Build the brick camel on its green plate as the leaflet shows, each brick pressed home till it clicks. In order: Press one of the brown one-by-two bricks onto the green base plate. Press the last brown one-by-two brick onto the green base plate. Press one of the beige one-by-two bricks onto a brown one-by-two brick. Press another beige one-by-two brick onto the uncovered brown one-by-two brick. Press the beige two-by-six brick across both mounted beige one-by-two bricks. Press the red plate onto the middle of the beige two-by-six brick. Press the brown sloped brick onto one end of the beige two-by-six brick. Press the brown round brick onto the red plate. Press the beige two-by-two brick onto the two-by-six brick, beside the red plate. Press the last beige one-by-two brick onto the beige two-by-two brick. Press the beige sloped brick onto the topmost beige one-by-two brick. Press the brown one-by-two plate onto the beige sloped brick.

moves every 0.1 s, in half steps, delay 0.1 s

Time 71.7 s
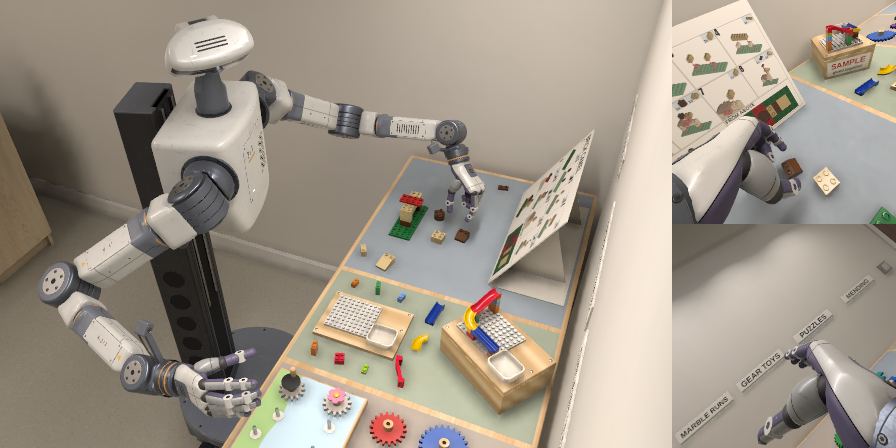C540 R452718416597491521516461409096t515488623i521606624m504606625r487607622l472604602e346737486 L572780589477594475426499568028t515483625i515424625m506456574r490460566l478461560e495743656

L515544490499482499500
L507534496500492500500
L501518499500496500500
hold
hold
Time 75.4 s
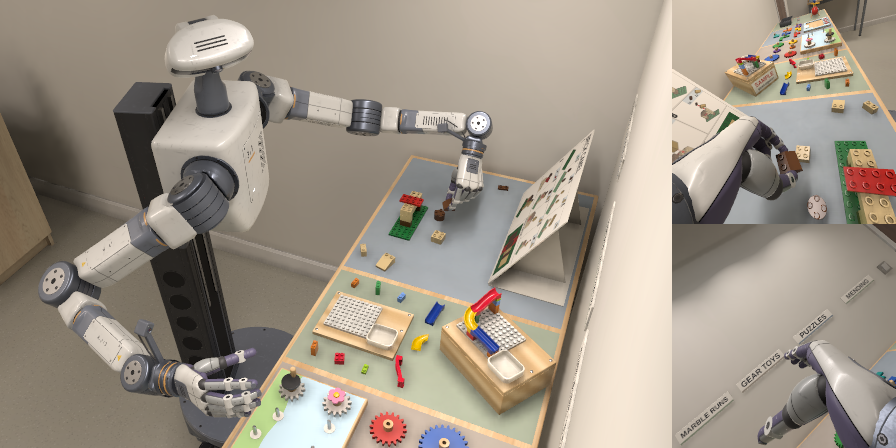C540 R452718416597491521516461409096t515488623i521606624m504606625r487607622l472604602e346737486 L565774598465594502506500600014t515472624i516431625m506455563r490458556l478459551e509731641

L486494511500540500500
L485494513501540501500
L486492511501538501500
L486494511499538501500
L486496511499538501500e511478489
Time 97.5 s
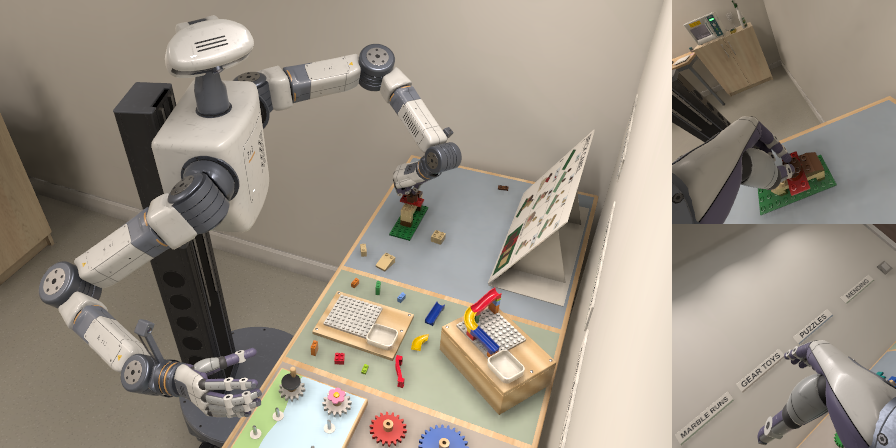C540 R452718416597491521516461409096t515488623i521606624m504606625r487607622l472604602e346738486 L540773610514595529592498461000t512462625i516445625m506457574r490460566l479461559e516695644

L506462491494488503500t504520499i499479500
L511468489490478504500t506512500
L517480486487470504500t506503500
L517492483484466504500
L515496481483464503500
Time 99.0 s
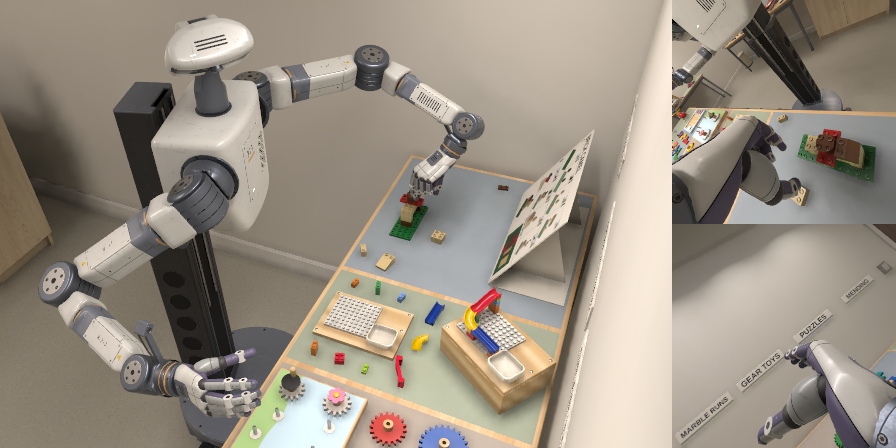C540 R452718416597491521516461409096t515488623i521606624m504606625r487607622l472604602e346737486 L549768597502600496591499541028t515483624i515424625m506457574r490460566l479461559e512699654

L511516483486466492500e485512530
L513516481486466492500e483510528
L511520483487466490500
L513522481486466489500
L513530481487466487500
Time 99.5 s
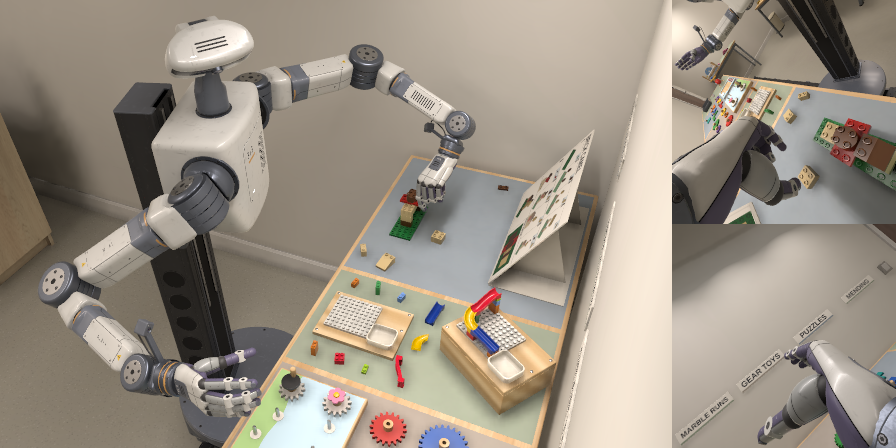C540 R452718416597491521516461409096t515488623i521606624m504606625r487607622l472604602e346737486 L553772592513598486574500567028t515483624i515424625m506457574r490460566l479461559e507703661

L511534480490466487500
L510544482490468487500
L508550483491472489500
L506550491494482492500e492522506
L503542494496492496500e500514497
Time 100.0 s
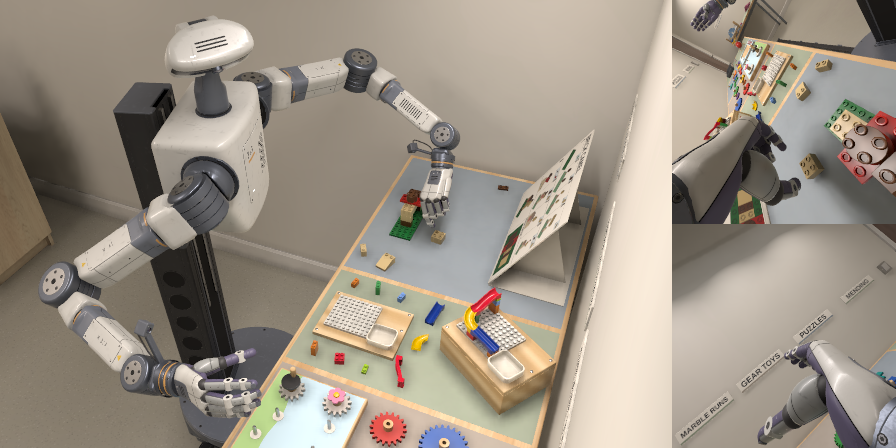C540 R452718416597491521516461409096t515488623i521606624m504606625r487607622l472604602e346737486 L556783587527595483553500585028t515483624i515424625m506457574r490460566l479461559e504709665

L501524499499498499500e501508496
hold
L500500500
hold
L500504500
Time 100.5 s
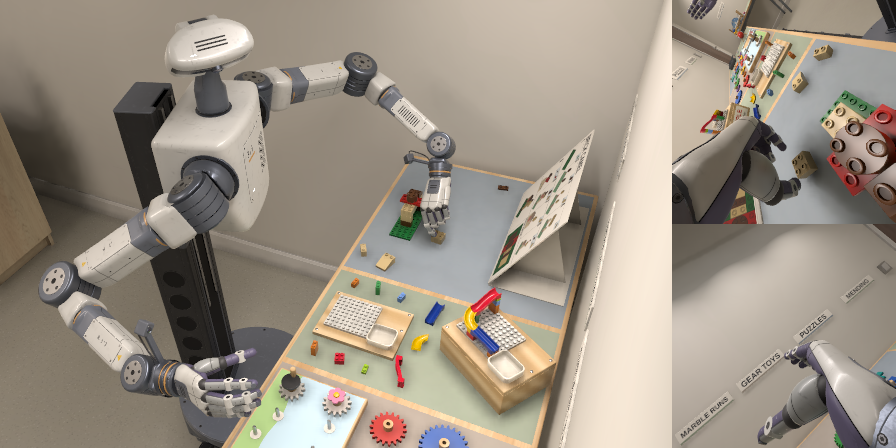C540 R452718416597491521516461409096t515488623i521606624m504606625r487607622l472604602e346737486 L557787586528594483551500586028t515483624i515424625m506457574r490460566l479461559e504710665

L501518499
L501534499t500495500i500505500
L500538500
L500530500t500495500i500505500
L499516499t500496500i500505500
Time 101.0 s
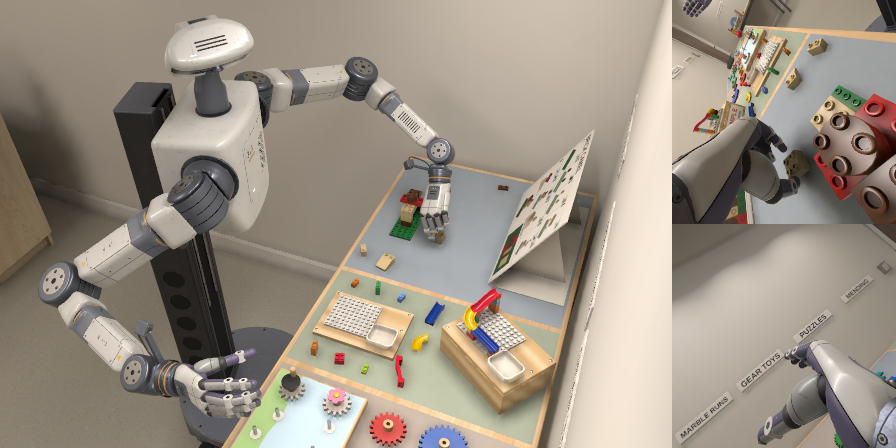C540 R452718416597491521516461409096t515488623i521606624m504606625r487607622l472604602e346737486 L557794586528594483551500586022t515479624i515428625m506457574r490460566l479461559e504714663

Lt500496500i500505500
Lt500496500i500505500
Lt500501500i500501500
Lt500493498i501507498m500500499r500500499
Lt501485496i502514496m500500497r500500497l500500498
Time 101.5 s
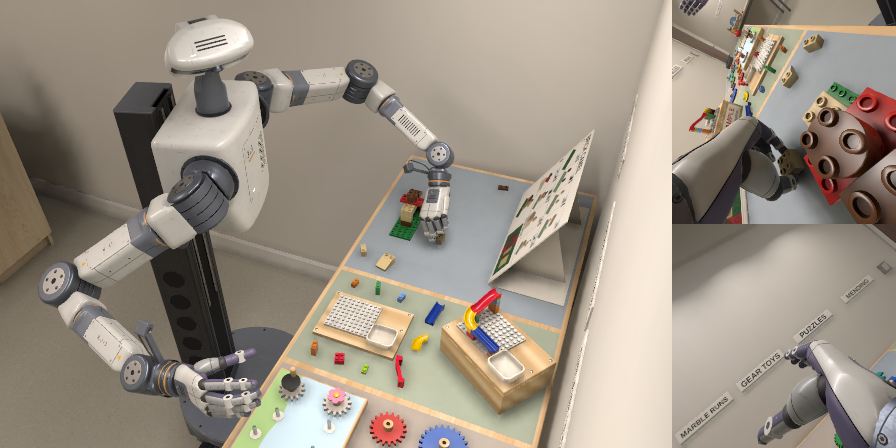C540 R452718416597491521516461409096t515488623i521606624m504606625r487607622l472604602e346737486 L557795586528594483551500586017t515476625i515432626m507457574r490460566l479461559e504715663

Lt502480494i503519494
Lm500500497r500500497l501500497
L501496501i502519494m500500497r500500497
L501476501499498499500m500500497l501500498
L499450501499496499500m500500497r500500497l500500498e495470517
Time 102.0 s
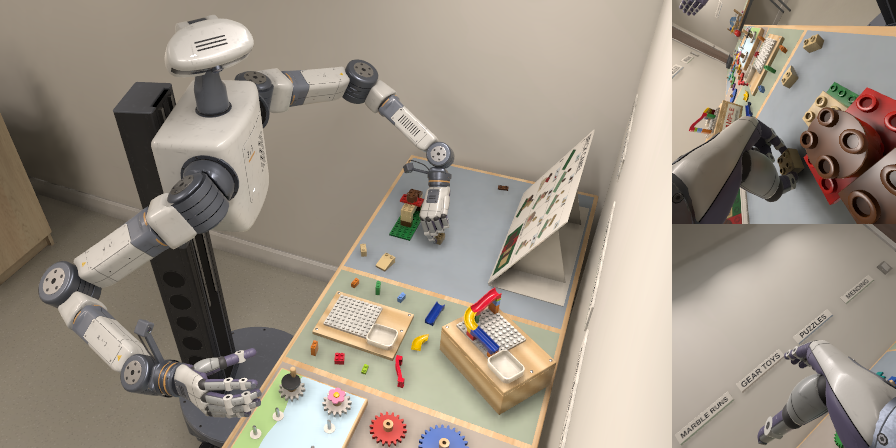C540 R452718416597491521516461409096t515488623i521606624m504606625r487607622l472604602e346737486 L557794586528594483551500586014t515474624i515433625m507457570r491460561l480461556e504714663

L493432504500486500500e489454528
L487428507500474500500m500500497r500500497l500500498e478448540
L485440510500466500500e475452540
L483452512500462500500t501482495m500500497r499499498l500499498
L483468512500462500500
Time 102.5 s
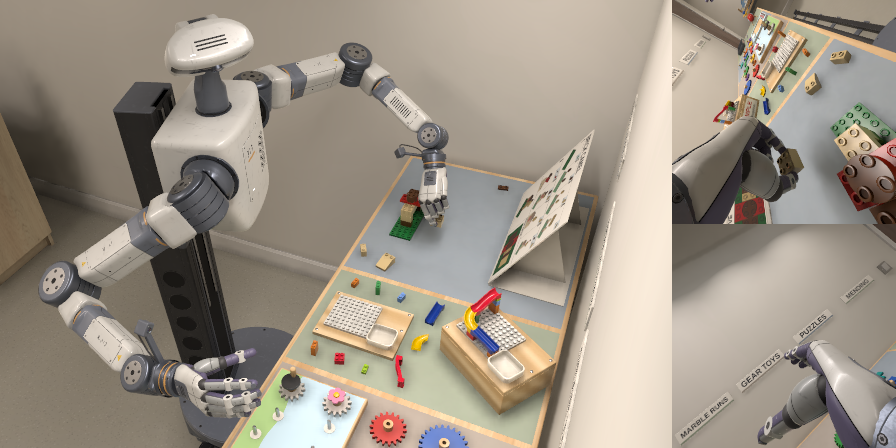C540 R452718416597491521516461409096t515488623i521606624m504606625r487607622l472604602e346738486 L554778588532594489532500595014t515474624i515433625m507457565r491460558l479461553e499701672

L485472510500462500500
L483478512500464500500m500499499r500498499l500499499
L483480512499462501500
L483484512499462501500
L485486510500462500500e485482513
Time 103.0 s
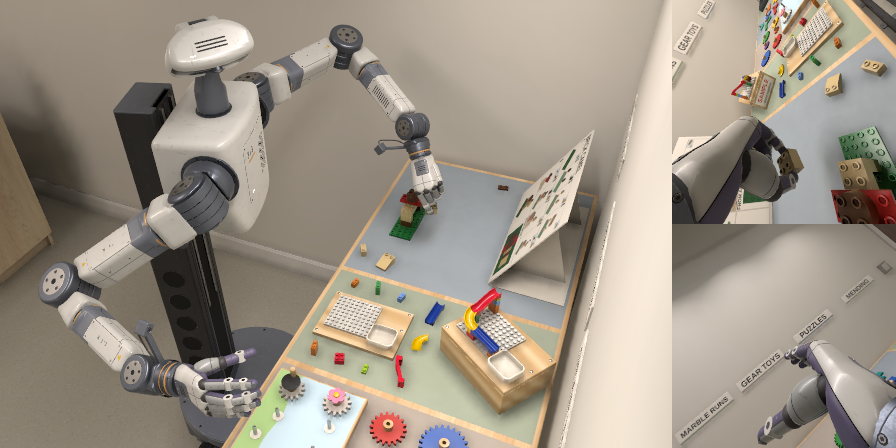C540 R452718416597491521516461409096t515488623i521606624m504606625r487607622l472604602e346738486 L550772591534594499502500600015t515474624i515433625m507456563r490458556l478459551e494693677

L483486509500462500500
L483488512500462500500
L486490511500460500500
L486492511500460500500
L487492510500462500500
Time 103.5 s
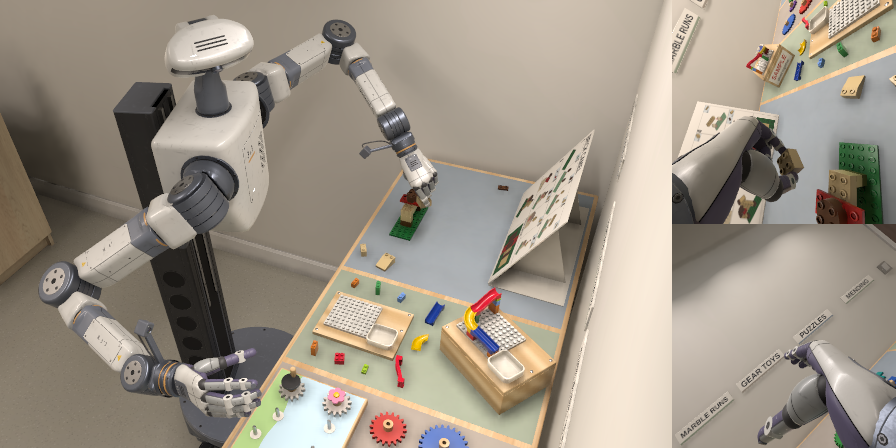C540 R452718416597491521516461409096t515488623i521606624m504606625r487607622l472604602e346737486 L546768595532594512465500594015t515474624i515433625m507456563r490458556l478459551e489694682

L486494511500462500500
L486496511500462500500
L486496511499462499500
L486496511500462500500e507504496
L486498511500462500500e508502491
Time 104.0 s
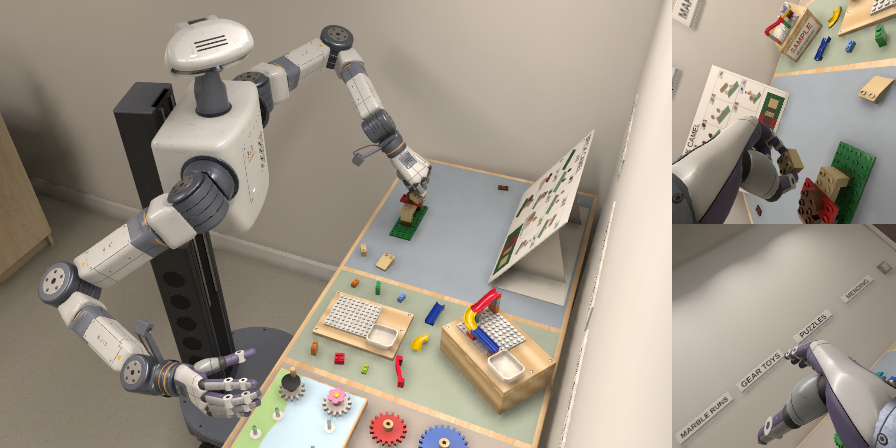C540 R452718416597491521516461409096t515488623i521606624m504606625r487607622l472604602e346737486 L542767599526594521435501576015t515474624i515433625m507456563r490458556l478459551e488697682

L487500510500462500500e514504489
L485504510500462500500
L486506511500462500500
L486512511500464500500
L490530507500474500500
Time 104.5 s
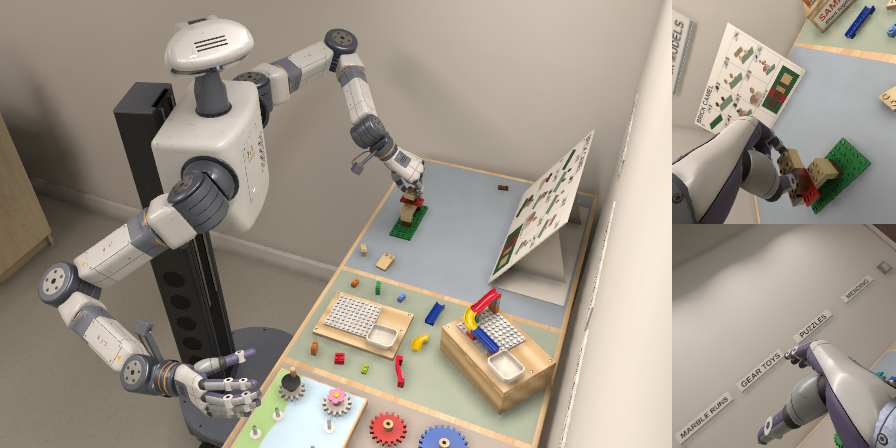C540 R452718416597491521516461409096t515488623i521606624m504606625r487607622l472604602e346737486 L538768602518594528413502549015t515474624i515433625m507456563r490458556l478459551e492700679

L494544503500486500500
L499542501501494501500
L500532503
L500518500
hold
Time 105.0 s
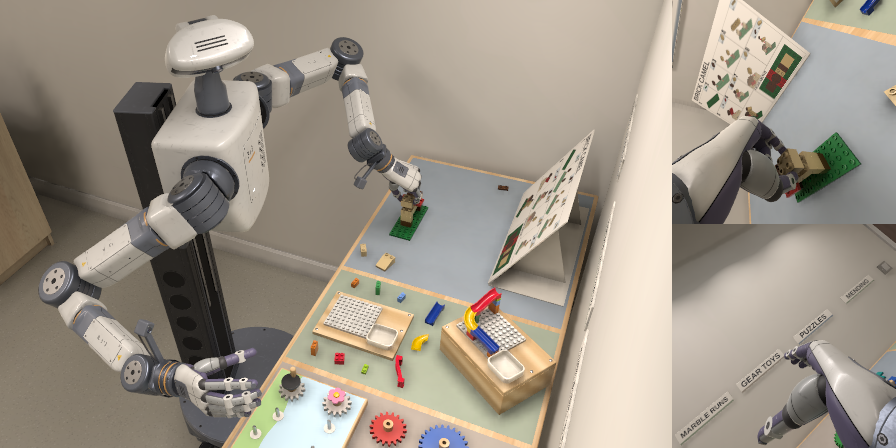C540 R452718416597491521516461409096t515488623i521606624m504606625r487607622l472604602e346737486 L537777603514594530408501540015t515474624i515433625m507456563r490458556l478459551e494705677

hold
hold
L500502503500504500500
L501504504500508500500
L501504504
hold
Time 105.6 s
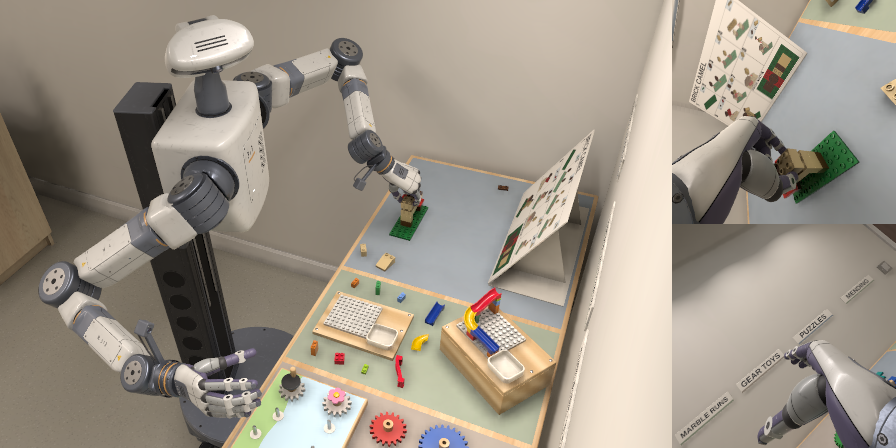C540 R452718416597491521516461409096t515488623i521606624m504606625r487607622l472604602e346737486 L537778603515594530410501544015t515474624i515433625m507456563r490458556l478459551e493704678

L500504500
L500506500
L500510500e504498496
L500512500
L500518500
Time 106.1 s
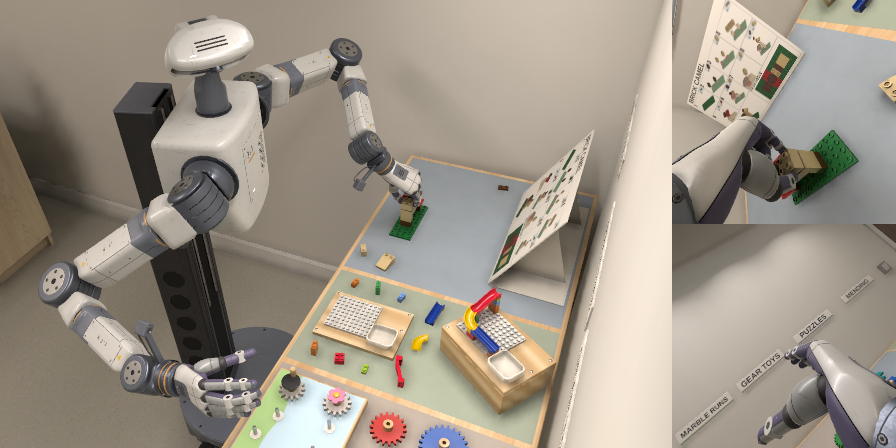C540 R452718416597491521516461409096t515488623i521606624m504606625r487607622l472604602e346737486 L537779603516594530410501544015t515474624i515433625m507456563r490458556l478459551e494704677

L500526500
L501522501
hold
hold
L500506503
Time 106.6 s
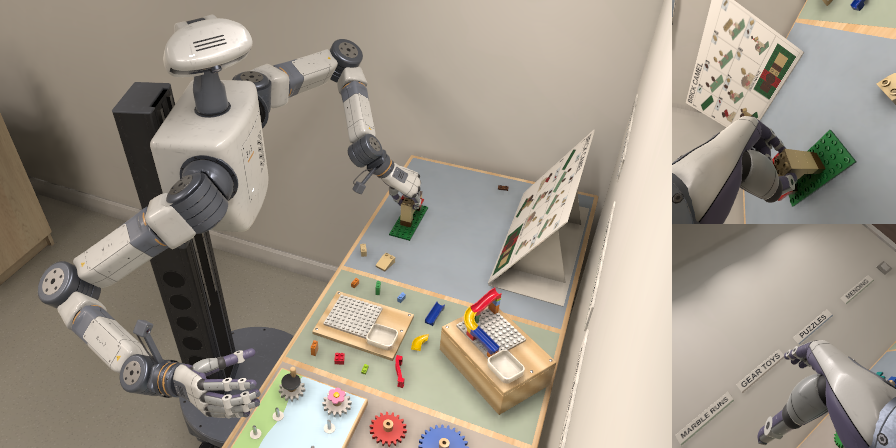C540 R452718416597491521516461409096t515488623i521606624m504606625r487607622l472604602e346737486 L537780603516594530410502544015t513474624i515434625m507456563r490458556l478459551e494705677

L500500503t502486497i502514496
L501500501t501495499i501505499
Lt499501500i500499500
Lt499503500i500497500
Lt500504500i500496500
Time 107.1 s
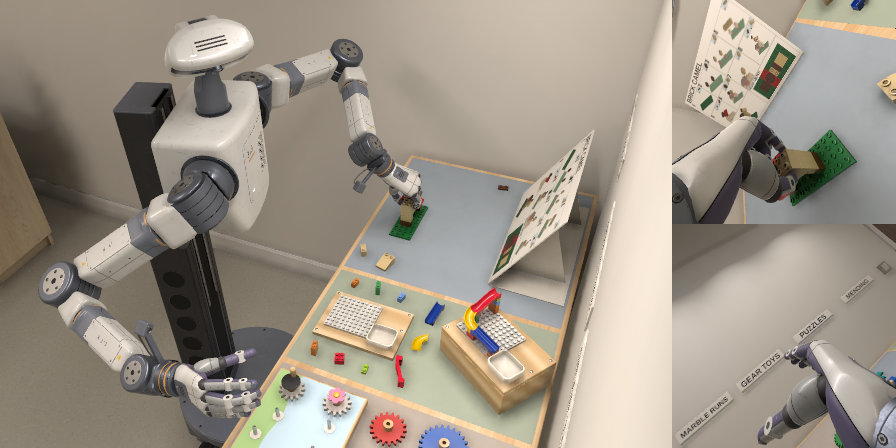C540 R452718416597491521516461409096t515488623i521606624m504606625r487607622l472604602e346737486 L537780603516594530410501544018t513476624i515431625m507456563r490458556l478459551e494705677

Lt500503500
Li500497500m500500502r500501502l500501501
Lt501502500i500498500m500501506r500500504l500501503
L500498500i500498500m500501507r500501503
L500498500m500501507r500501506l501501506
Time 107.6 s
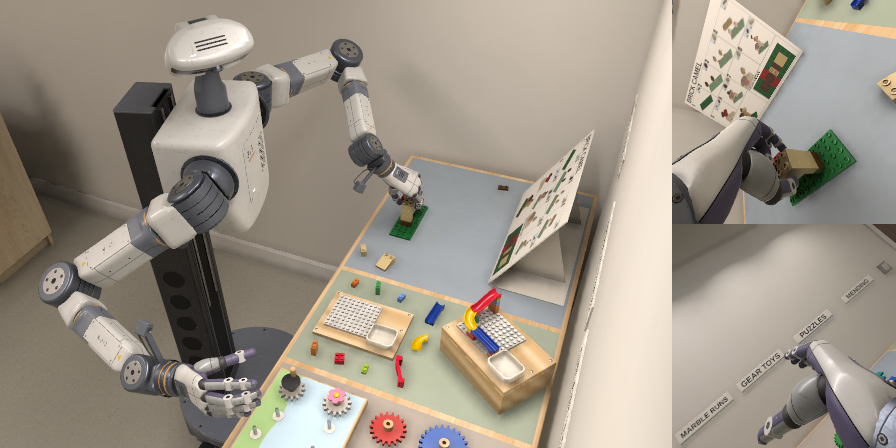C540 R452718416597491521516461409096t515488623i521606624m504606625r487607622l472604602e346737486 L537780603515594530410501544023t514480624i515427625m507457567r490458559l478460553e494705677

L499494499500502500500t501503501i500497501m499500505l501501504
L491478494500508500500r500501504l501501504
L484462487500514500500i500498500r500500502l500500502
L471464478500524500500r500500502
L461478471499534501500m500500501
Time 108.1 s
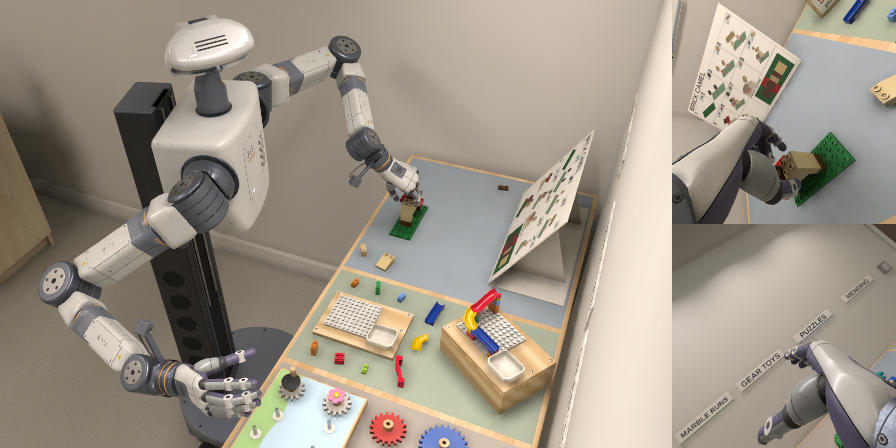C540 R452718416597491521516461409096t515488623i521606624m504606625r487607622l472604602e346737486 L534774601518594528415501553028t515483625i515424625m506457573r490460565l479461559e492703679

L457490467499538501500e490490510
L459496465499538501500e496490504
L459500465499538501500
L457504467499540501500
L457508467499540501500
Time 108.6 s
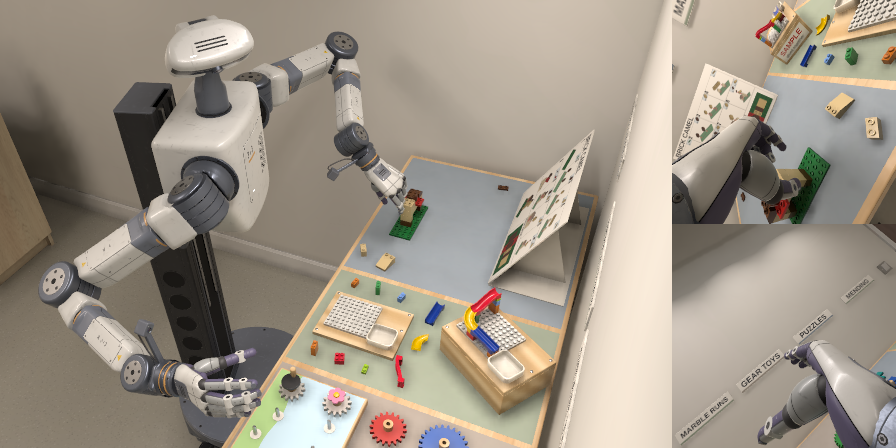C540 R452718416597491521516461409096t515488623i521606624m504606625r487607622l472604602e346737486 L524773592525595520436501576028t515483625i515424625m506457574r490460566l479461559e491701680

L459508465499538501500
L459512465500538503500
L457516467500538503500
L457518467500538503500e515498487
L457524467500538503500e521496484
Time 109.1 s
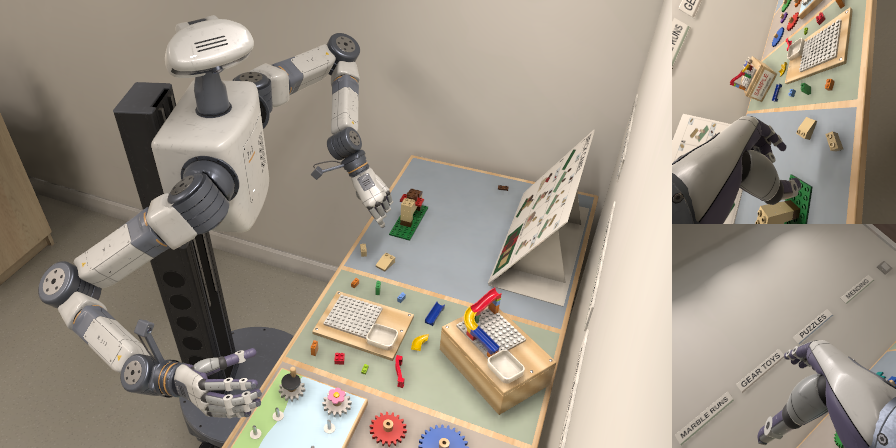C540 R452718416597491521516461409096t515488623i521606624m504606625r487607622l472604602e346737486 L512777582529595510470500595028t515483625i515424625m506457574r490460566l479461559e493702679

L463532466499538501500
L466540469499534501500
L474544480500524503500
L487538490499512501500
L496524496
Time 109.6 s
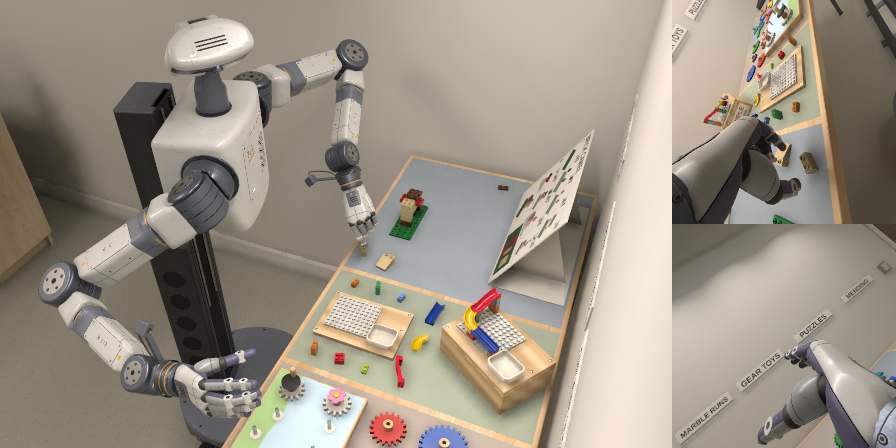C540 R452718416597491521516461409096t515488623i521606624m504606625r487607622l472604602e346737486 L504786575530596502494500600028t515483625i515424625m506457574r490460566l479461559e497705673

L499508499500500500500
hold
hold
L500516500
L500534500t500494500i500505500
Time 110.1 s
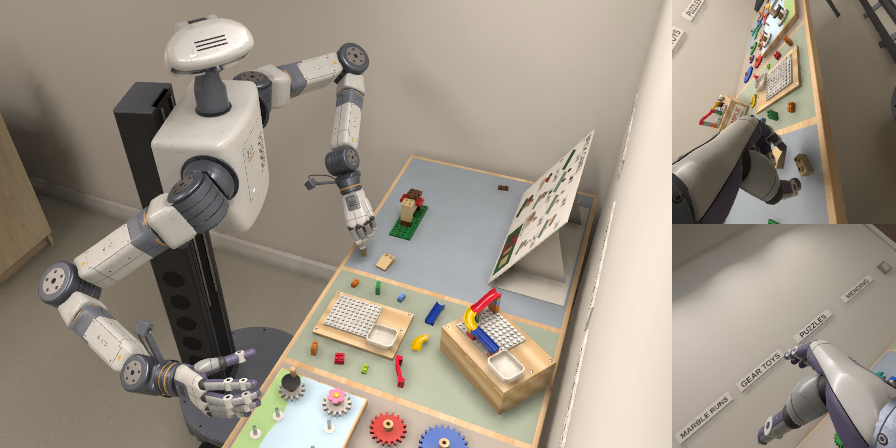C540 R452718416597491521516461409096t515488623i521606624m504606625r487607622l472604602e346737486 L504788575530595502494500600028t515483625i515424625m506457574r490460566l479461559e497707673

L500538500
L500528500t500494500i500505500
L500514500t500495500i500505500
Lt500495500i500505500
L500500500t500495500i500505500
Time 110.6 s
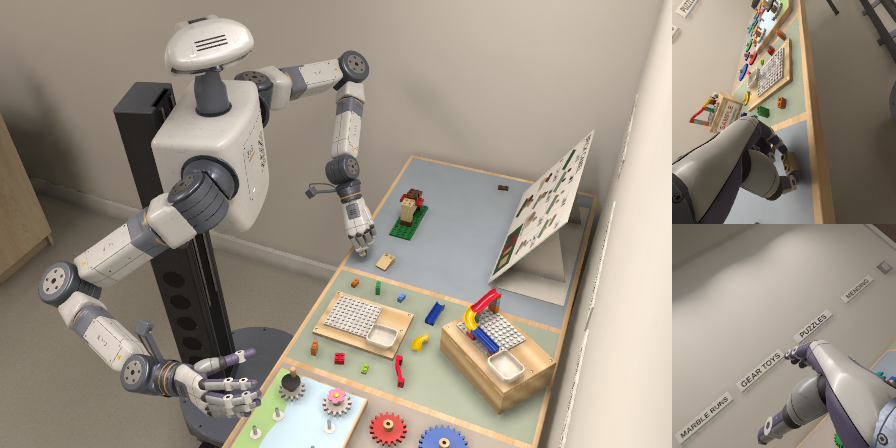C540 R452718416597491521516461409096t515488623i521606624m504606625r487607622l472604602e346737486 L504794575530596502494500600017t515475625i515430625m506457574r490460566l479461559e497712672

Lt500498499i500501499
Lt501491498i501508498m500500499r500500499l500500499
Lt501484495i502516496m500500497r500500497l501500497
Lt502480494i503520495
Lm500500497r500500497l501499497
L500496500t502481494i503520494m500500497r500500497
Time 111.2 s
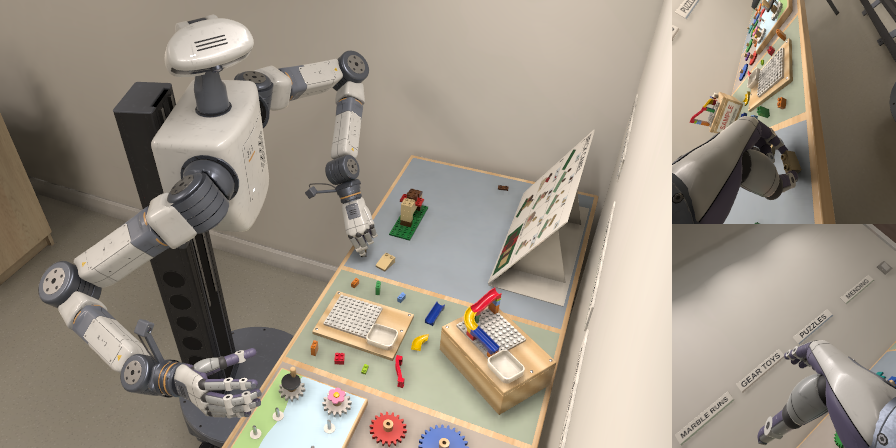C540 R452718416597491521516461409096t515488623i521606624m504606625r487607622l472604602e346737486 L504795575530595502494500600013t515473624i516432625m506457571r490460563l479461556e497712672

L501474501i502520494m500500497r500500497l500500498
L504448501501498501500m500500497r500500497l500500498e504458507
L513426510501488501500e497446511
L524416518500478500500m500500497r500499497l500499498e485446521
L531428525500470500500e478462526
